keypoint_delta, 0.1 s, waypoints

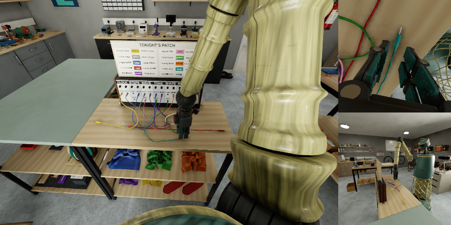R 70 574 503, 0 100 1, 22 1 -98, 28. Base. Head -37 40. Camera 622, 0 65 76, 100 0 0

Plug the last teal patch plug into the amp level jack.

R501508501502501492499501509 B500500500
